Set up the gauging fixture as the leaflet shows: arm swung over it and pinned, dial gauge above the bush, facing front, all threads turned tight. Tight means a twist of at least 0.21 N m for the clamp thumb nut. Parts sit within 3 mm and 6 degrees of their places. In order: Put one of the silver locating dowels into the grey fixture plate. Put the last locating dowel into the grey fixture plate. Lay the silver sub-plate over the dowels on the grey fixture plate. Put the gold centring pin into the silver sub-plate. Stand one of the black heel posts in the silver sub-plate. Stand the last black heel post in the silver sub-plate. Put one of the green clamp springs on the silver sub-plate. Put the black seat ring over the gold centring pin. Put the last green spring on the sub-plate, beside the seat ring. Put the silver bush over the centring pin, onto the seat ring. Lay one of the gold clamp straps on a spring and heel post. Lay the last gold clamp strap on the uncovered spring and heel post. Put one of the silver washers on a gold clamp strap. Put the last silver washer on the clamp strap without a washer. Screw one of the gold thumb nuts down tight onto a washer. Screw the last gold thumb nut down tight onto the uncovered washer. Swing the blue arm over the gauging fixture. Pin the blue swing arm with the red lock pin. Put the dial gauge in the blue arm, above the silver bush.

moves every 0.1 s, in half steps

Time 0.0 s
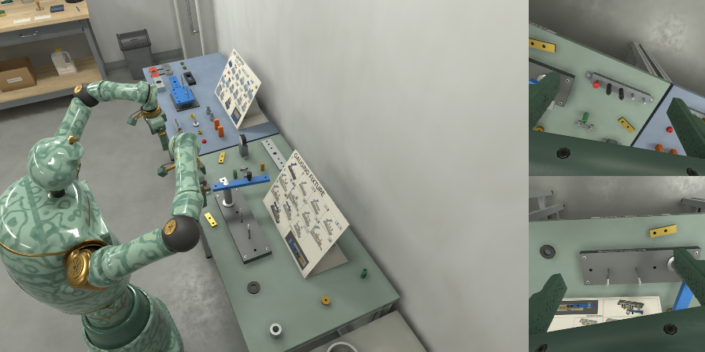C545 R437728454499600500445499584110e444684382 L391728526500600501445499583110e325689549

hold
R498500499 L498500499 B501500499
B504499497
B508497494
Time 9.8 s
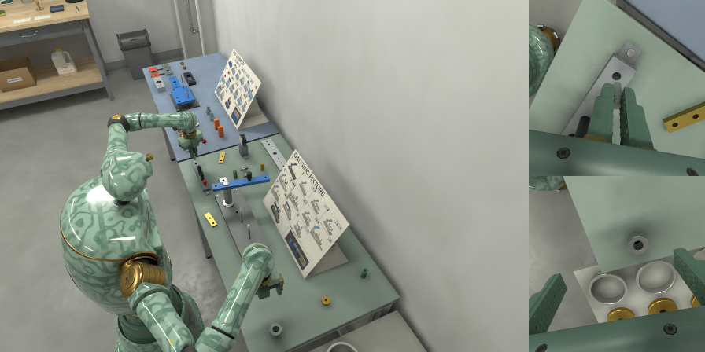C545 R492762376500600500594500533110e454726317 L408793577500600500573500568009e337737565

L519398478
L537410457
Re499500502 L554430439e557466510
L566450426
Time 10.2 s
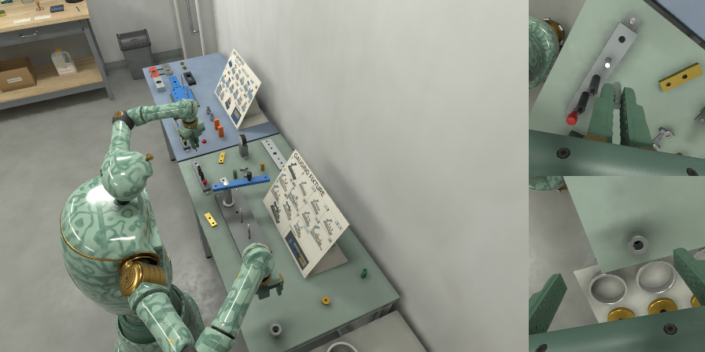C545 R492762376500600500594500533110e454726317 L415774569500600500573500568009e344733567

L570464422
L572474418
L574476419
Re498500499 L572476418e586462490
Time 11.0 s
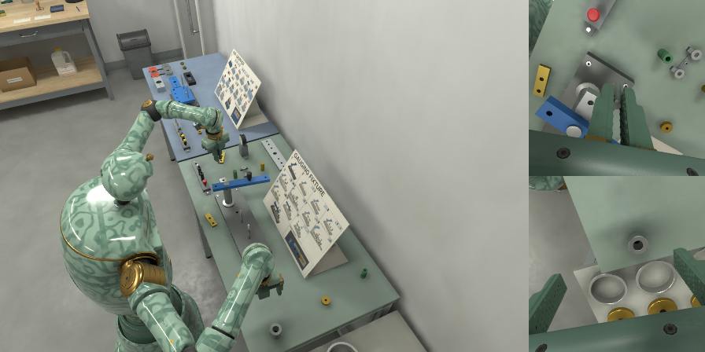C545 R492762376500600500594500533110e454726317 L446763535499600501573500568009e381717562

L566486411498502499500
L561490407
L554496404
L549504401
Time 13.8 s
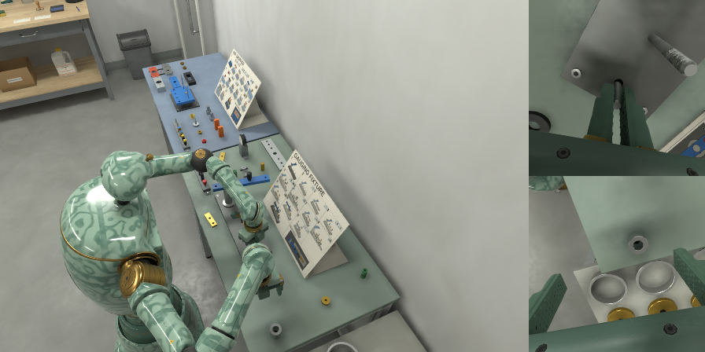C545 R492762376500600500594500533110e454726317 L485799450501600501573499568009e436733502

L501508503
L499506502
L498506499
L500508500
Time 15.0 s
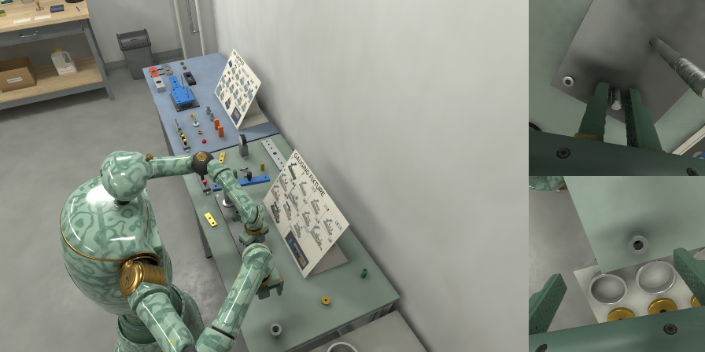C545 R492762376500600500594500533110e454726317 L485805450501600501574498568019e436736501

L498498499
hold
hold
L500468500
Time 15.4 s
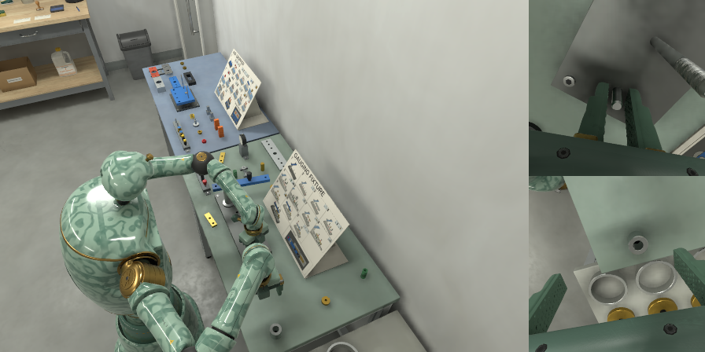C545 R492762376500600500594500533110e454726317 L485804450501600501574498568019e436736501

L499434502
L496410505501504503500
L489400510503508503514e492434503
L472406529505508504500
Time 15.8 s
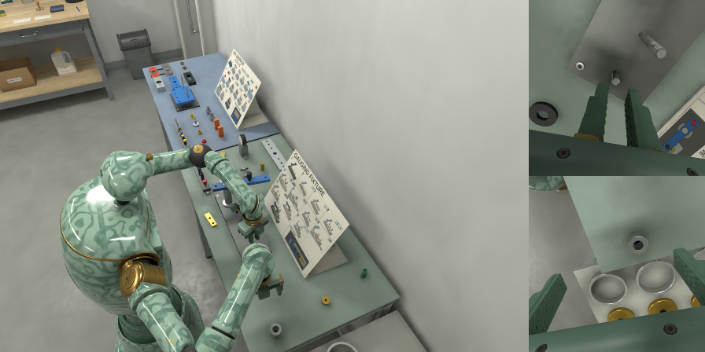C545 R492762376500600500594500533110e454726317 L484787451500600502575499566027e435725502

L451420550505508504500
L436436565503506503500
L428448573503506503500
L426458577502506505500
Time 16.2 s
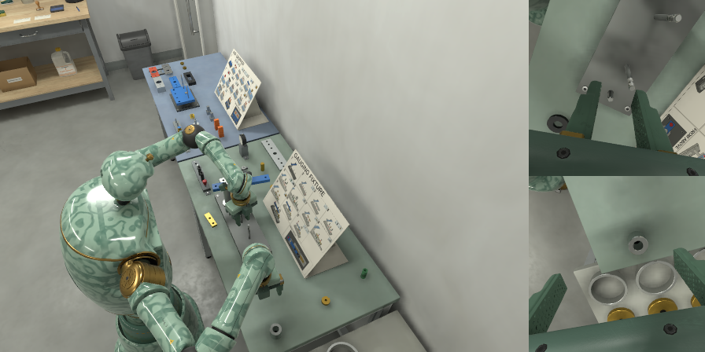C545 R492762376500600500594500533110e454726317 L472773463499600504578498562033e428713517

L425462578504506506500
L425462578505506504500
L424462578505506504500
L424462578504506506500
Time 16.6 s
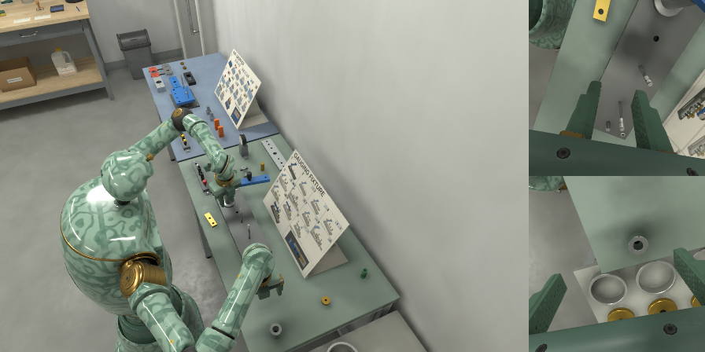C545 R492762376500600500594500533110e454726317 L457765480498600506581498558033e415706534

L425464580504506506500
L427472584505506504500
L430482587505506504500
L435496591505506504500
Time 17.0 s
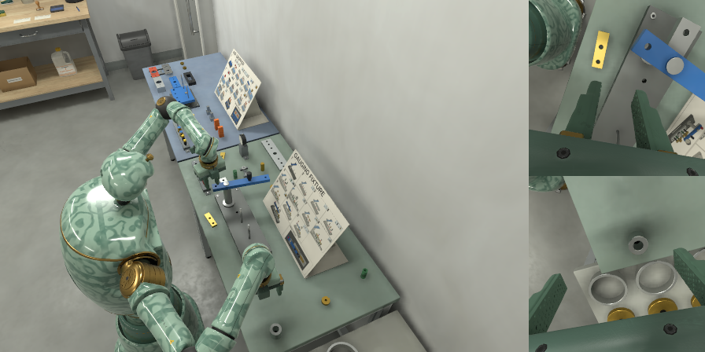C545 R492762376500600500594500533110e454726317 L441759497496600509584498555033e398703548

L440510596505508504500
L448526597505508504500
L457538597505506504500
L461548597505506504500
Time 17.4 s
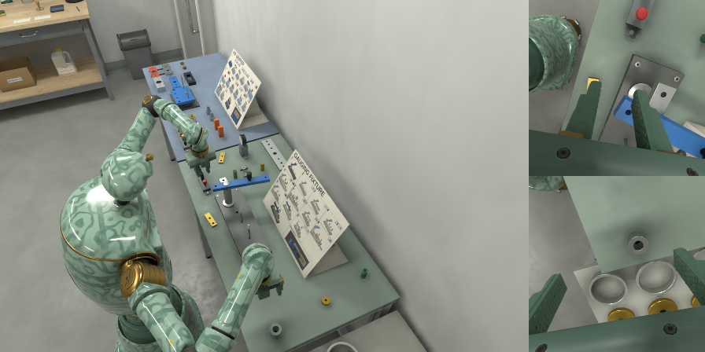C545 R492762376500600500594500533110e454726317 L430764517495599511587499550033e381711560

L464550596505506504500
L466552596505506504500
L466554596505506502500
L464554596505506502500
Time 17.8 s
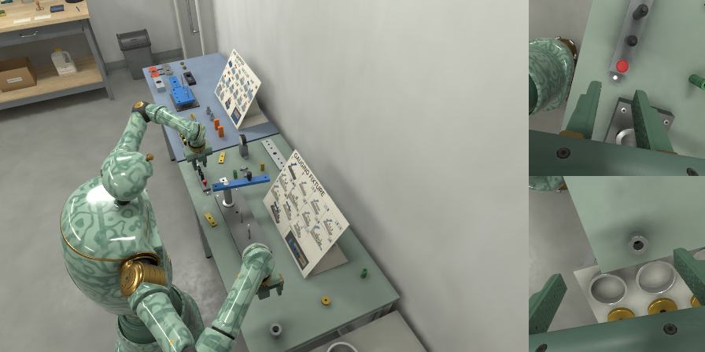C545 R492762376500600500594500533110e454726317 L423774537493599514589500546033e365723566

L464554596505506502500
L466554596504506502500
L466556595504506502500
L468564586505506502500
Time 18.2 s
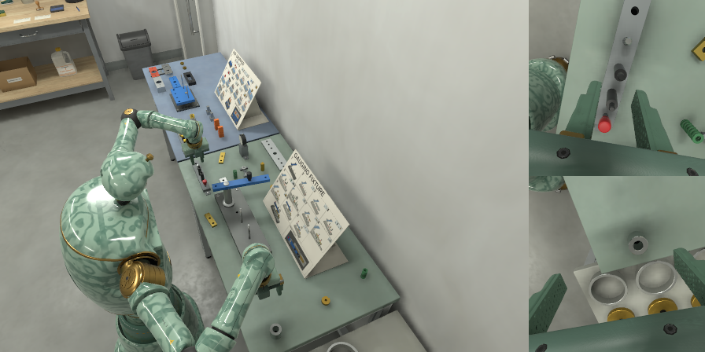C545 R492762376500600500594500533110e454726317 L416786557492598516591500542033e351733567

L471566575505508502500
L481542546
L492516518504502500500
hold
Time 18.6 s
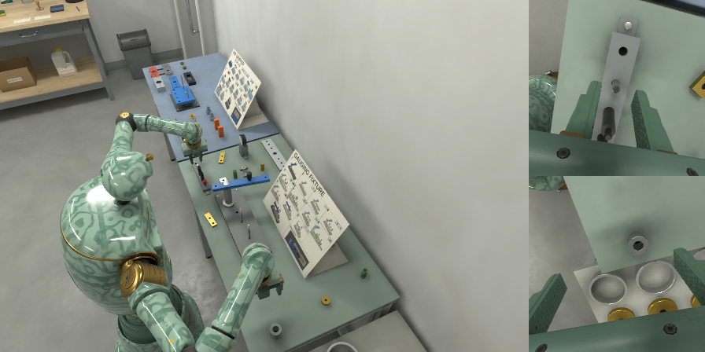C545 R492762376500600500594500533110e454726317 L412795567492598518592500539033e345736567

hold
L500520500
L500538500
L500538500
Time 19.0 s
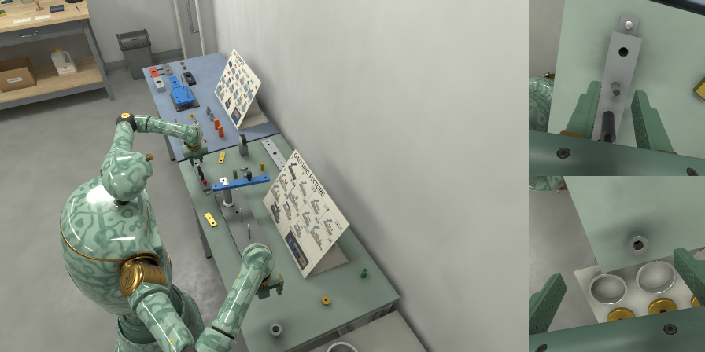C545 R492762376500600500594500533110e454726317 L412799567492598520592500539033e346737567

L500528500
L500524500
L498522499
L500512500
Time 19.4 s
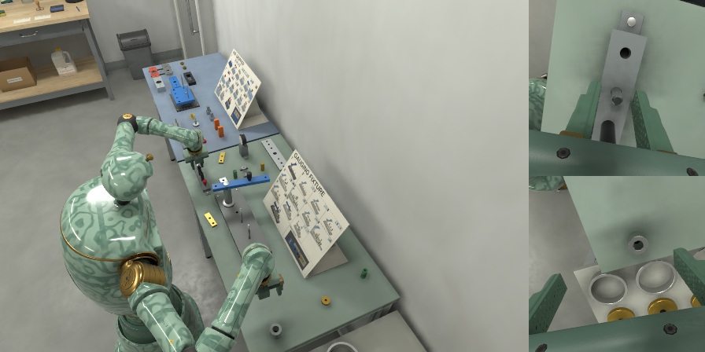C545 R492762376500600500594500533110e454726317 L412805567492598520592500539033e347738567

hold
hold
L498500499498500499468
hold
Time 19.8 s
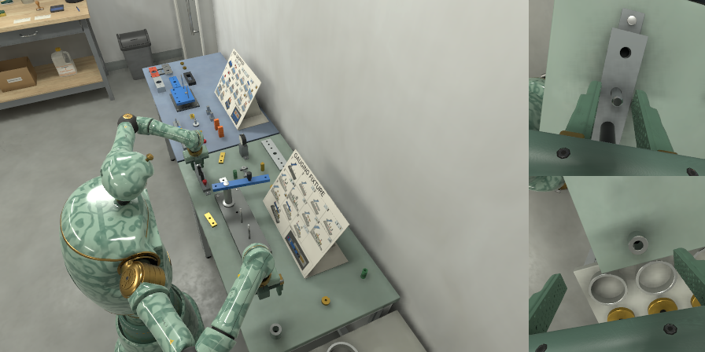C545 R492762376500600500594500533110e454726317 L412805567492598520592500539033e347738567

L497498501500500500500
hold
L500498500
hold
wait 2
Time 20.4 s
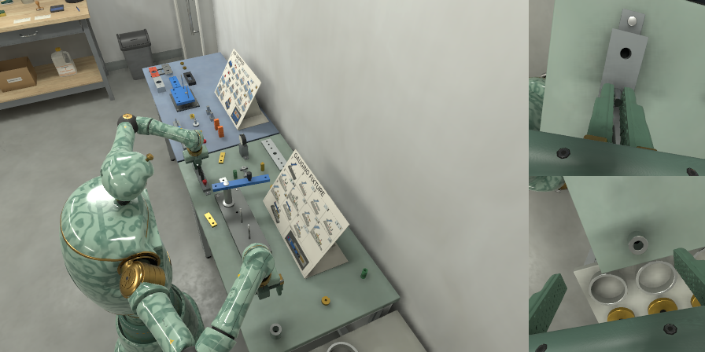C545 R492762376500600500594500533110e454726317 L412805568492598519592500539009e346738567

L500466500500502500500
L500432500500504500500
L498408499500506500500
L502398495500508500500
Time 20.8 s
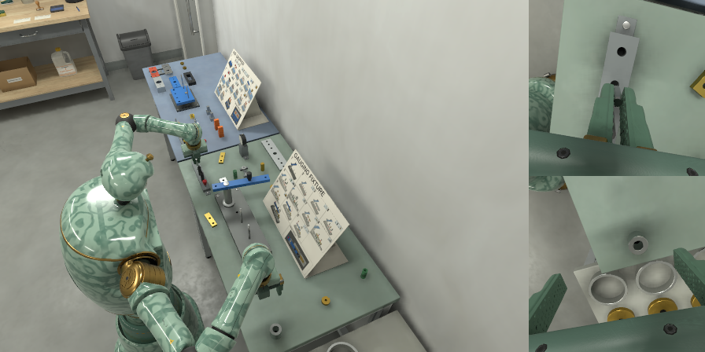C545 R492762376500600500594500533110e454726317 L412793568493598519593499536009e345736567

L513400480499512502500
L528408462499514502500e540466505
Re497494501 L543428443499512502500e559458505
L554446428500512500500
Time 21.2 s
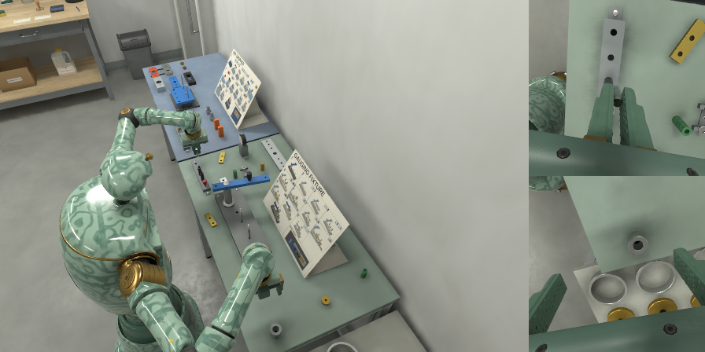C545 R492762376500600500594500533110e454725317 L418774560495598520596500528009e352730567

L558464419500512500500
L562472416500510500500
L561476413500510500500
L563478414498510499500
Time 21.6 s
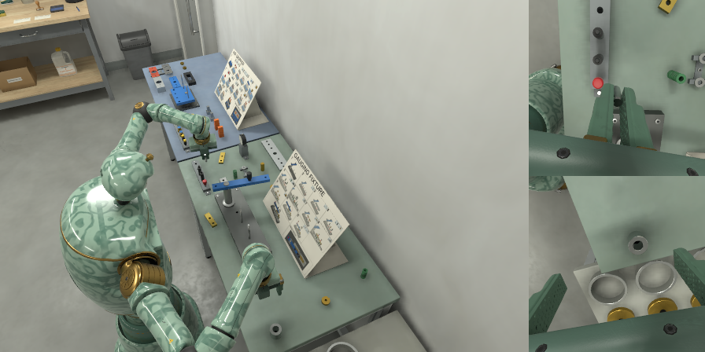C545 R492762376500600500594500533110e454725317 L431768543496598521598500520009e370721565

L563478414498510499500
L563478414498510499500
L561478413498510499500
L563478414498512499500
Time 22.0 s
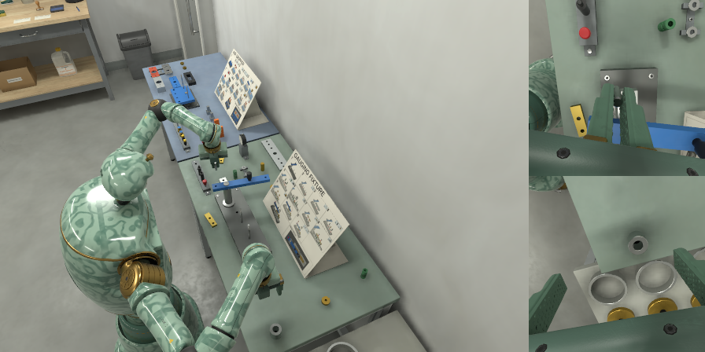C545 R492762376500600500594500533110e454725317 L444763525497598521599501513009e390714558

L563478414498512499500
L562484416499512497500
L559506417499512497500
L554532423498514499500
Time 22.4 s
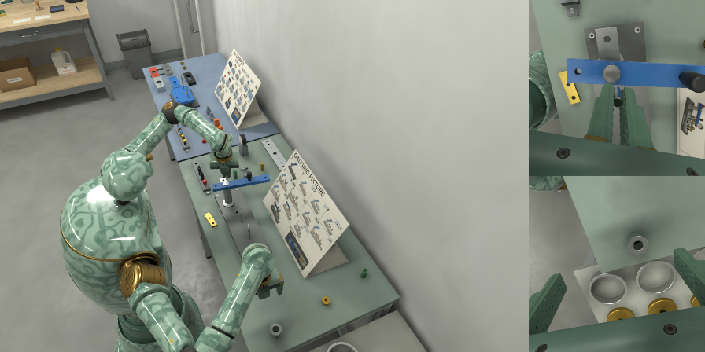C545 R492762376500600500594500533110e454725317 L458761507499598521600501505009e407710545

L542564444498514499500
L526588466499514497500
L511602485497514497500
L502606495498512499500e512588512
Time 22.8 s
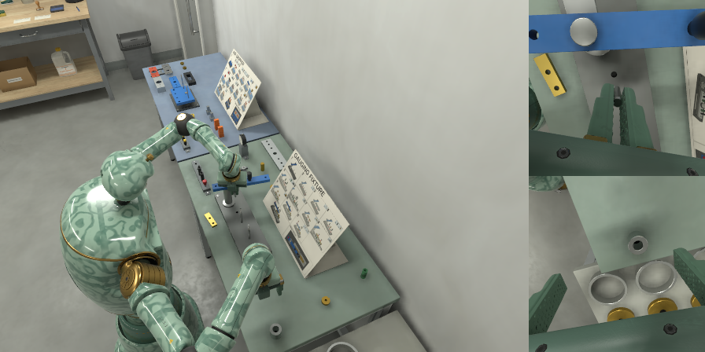C545 R492762376500600500594500533110e454725317 L464778498501598521600500494009e416721541

L500608500498510499500
L500600500499510497500
L498562499
L497522501
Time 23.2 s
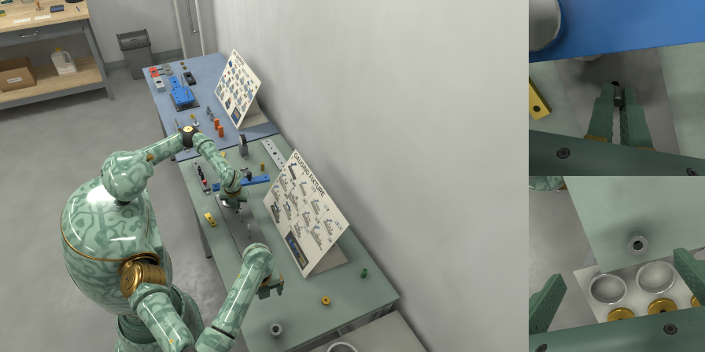C545 R492762376500600500594500533110e454725317 L464797498503598520599500488009e417737542

L499502502500500500500
hold
hold
hold
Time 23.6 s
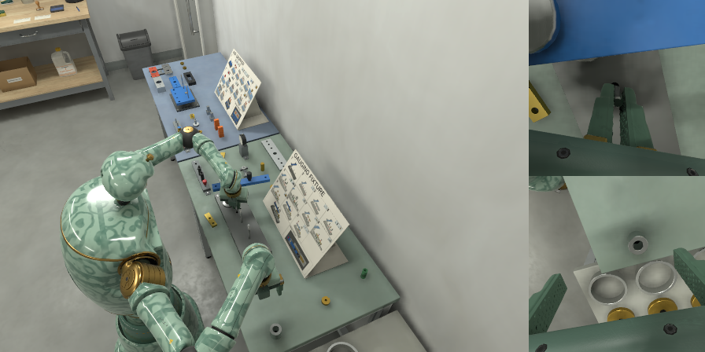C545 R492762376500600500594500533110e454725317 L465797498503598520599500488009e417737542

L498504499
L498508499
L500510500501500498500
L499510502
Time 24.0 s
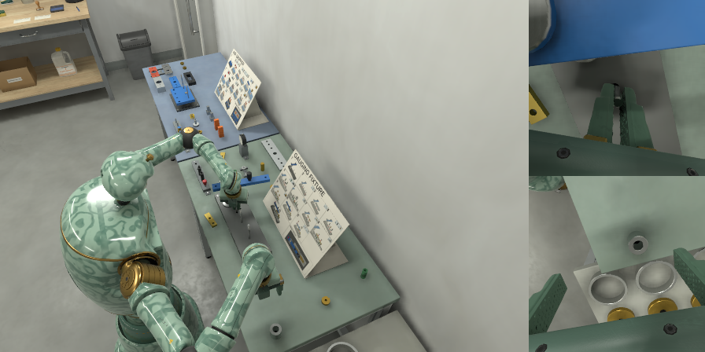C545 R492762376500600500594500533110e454725317 L465799498503598521599500488009e417738542

L497508501
L498506499
L498506499
L500508500
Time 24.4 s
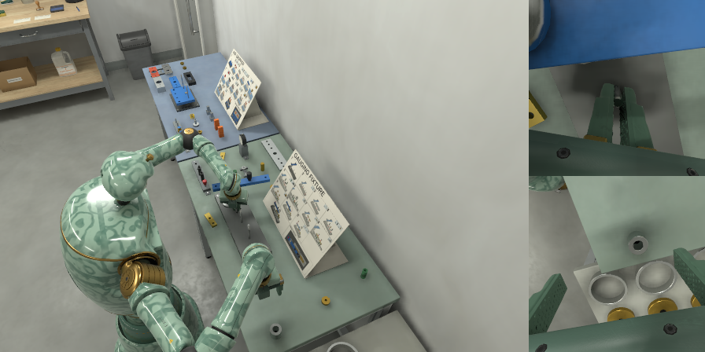C545 R492762376500600500594500533110e454725317 L464801498503598521599499488009e417739542

L500508500
L500510500
L500510500
L500510500
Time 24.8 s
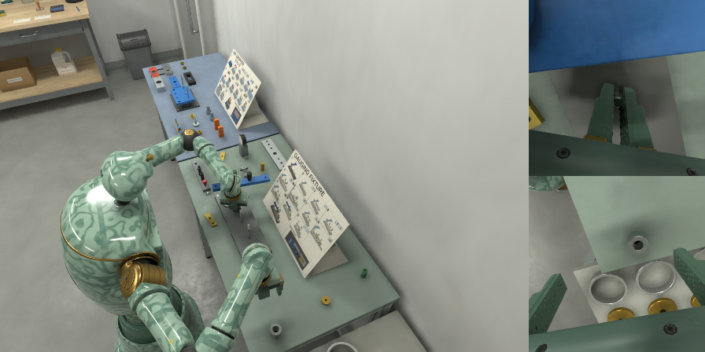C545 R492762376500600500594500533110e454725317 L464803498503598521599499488009e417741542

L500508500
hold
L500502500500500500510
hold
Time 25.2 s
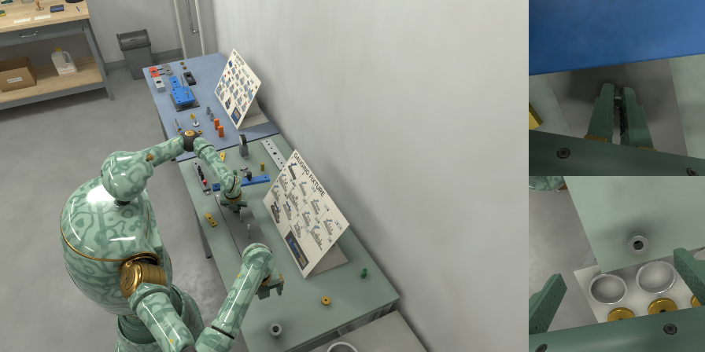C545 R492762376500600500594500533110e454725317 L464804498503598521599500488010e417742542

hold
hold
L498498499
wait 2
L499468502
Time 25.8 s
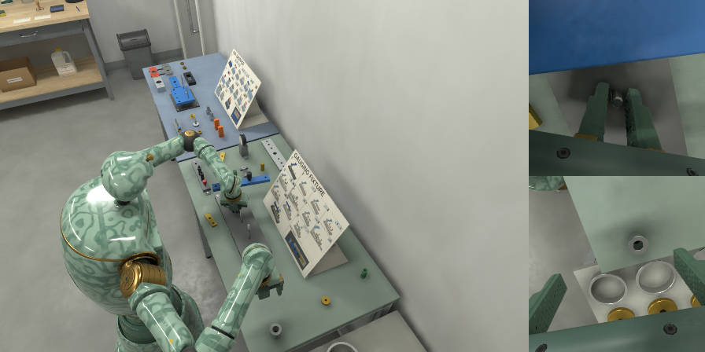C545 R492762376500600500594500533110e454725317 L464804498503598521599499488019e417742542

L499432502500496500500
L498406499498490499500
L496394500497482501540
L489392515495478502540
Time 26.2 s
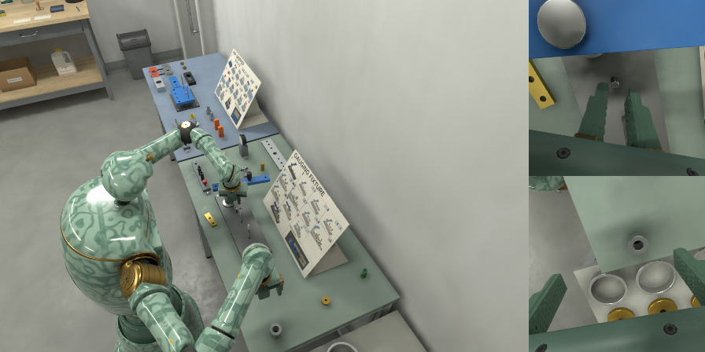C545 R492762376500600500594500533110e454725317 L464787499502598520600499495030e416729542

L481398533495476502540
L467414555495476502519
L457430573496478500500
L454452589496478500500
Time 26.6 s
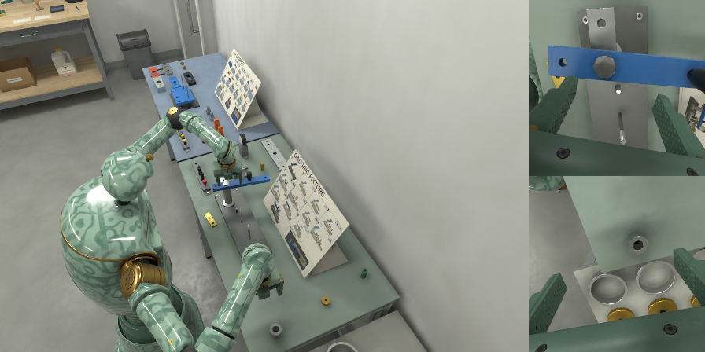C545 R492762376500600500594500533110e454725317 L458768509499599516599499512078e405716549

L458472598496476500500
L473500604496474500500
Re500498500 L489526603496474500500e451540537
L508552595496476500500
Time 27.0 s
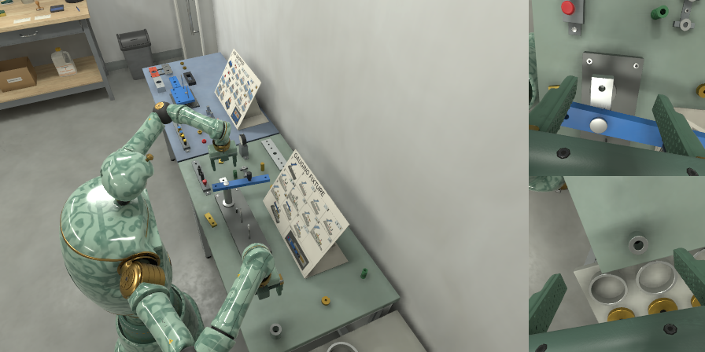C545 R492762376500600500594500533110e454725317 L452767530497599511596499529078e391719559

L522568587497480501500
L530576579498482499500
L533580574498484499500
L530584564497480497500
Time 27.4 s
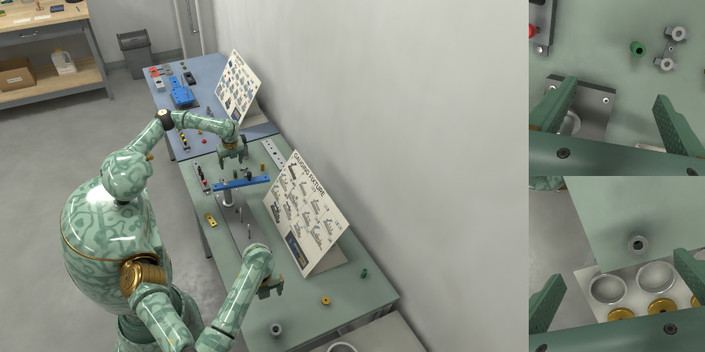C545 R492762376500600500594500533110e454725317 L458782547495600508591501542078e390730561

L526582553497478497500
L516554533499486497500
hold
hold
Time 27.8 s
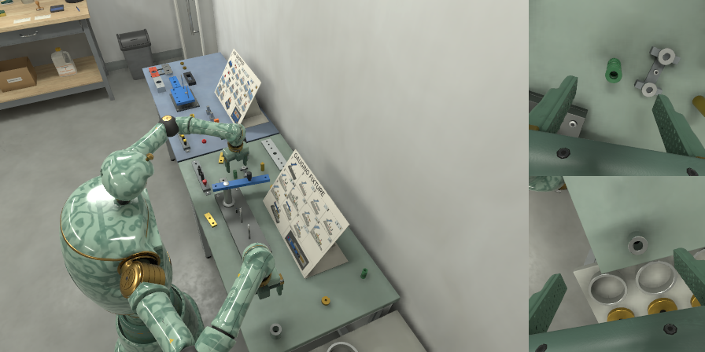C545 R492762376500600500594500533110e454725317 L461794555496600506586501551078e392737561

hold
hold
hold
B501500499
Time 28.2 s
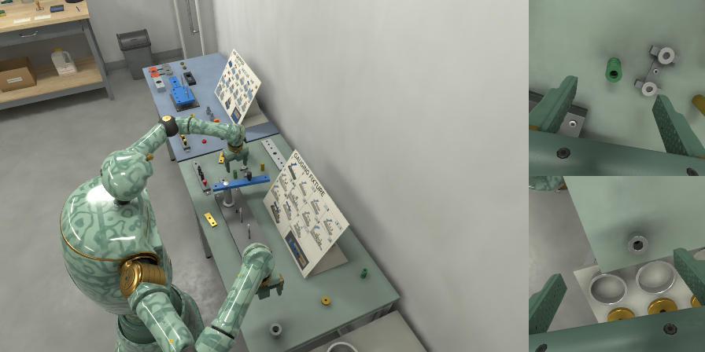C545 R492762376500600500594500533110e454725317 L461794555496600506586500551078e392737561

B504501497
B508503494
B512505491
B516507489
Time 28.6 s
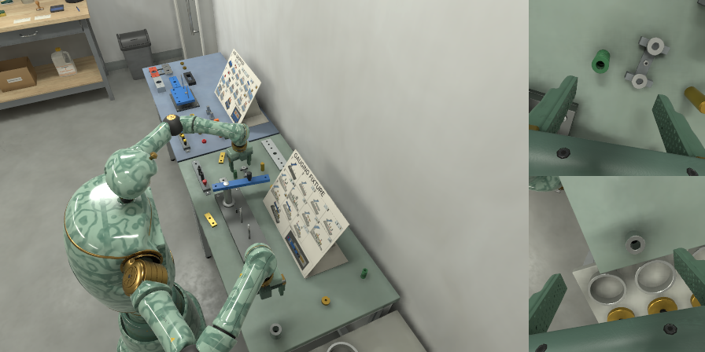C545 R494762377500600500595500531110e454725318 L467794555496600506587500549078e397737562

B520508487
B522508484
B524508483
B525509482
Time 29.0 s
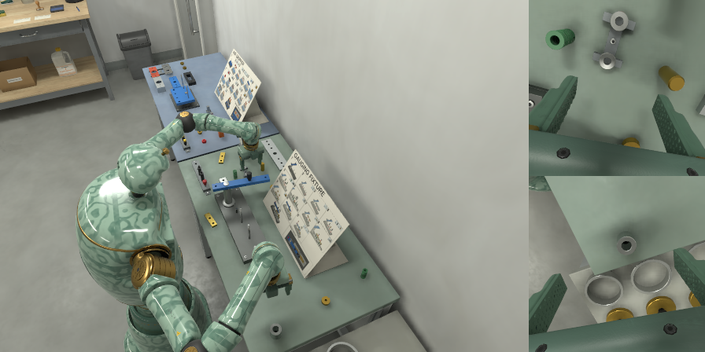C545 R498762377500600500596500527110e456725321 L479794557497600506589500546078e410737568

B525510482
B525510482
B523509484
B521507485
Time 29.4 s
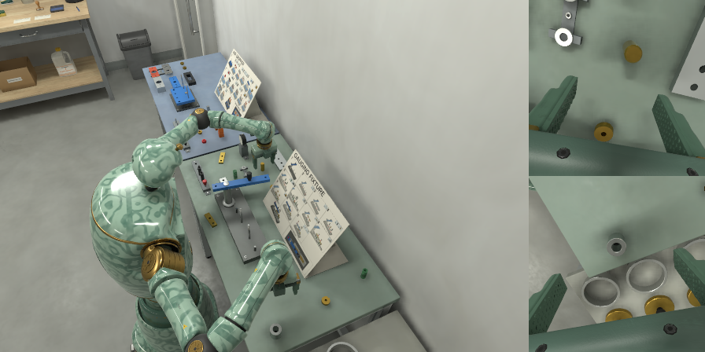C545 R504762379500600500598500522110e459725324 L495794559497600507591500541078e425737573

B518506487
B514506490
B510504493
B506502496
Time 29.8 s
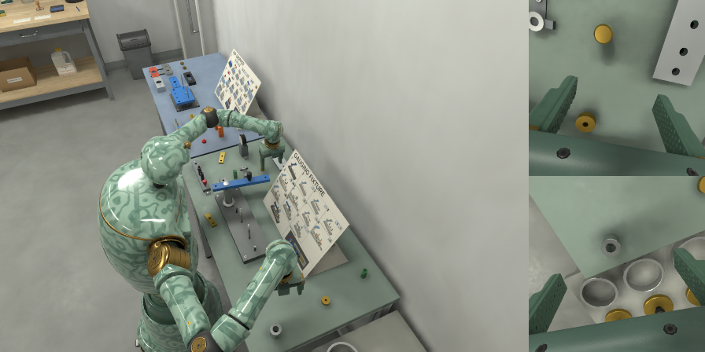C545 R507762379500600500598500519110e460725326 L503794559497600507592500538078e434737575

hold
hold
hold
hold
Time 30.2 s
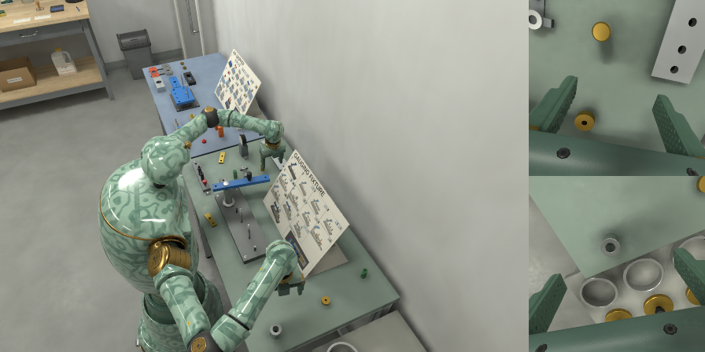C545 R507762379500600500598500519110e461725326 L503794559497600507592500538078e435737575

hold
hold
L503498542
L509496588
L509496607
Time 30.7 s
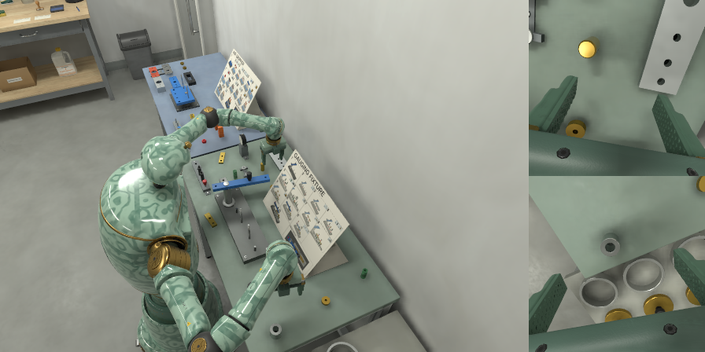C545 R507762378500600500598500519110e461725326 L504793568497600506592500538078e434737576

L509498607
L511506603
L509518600
L508544583
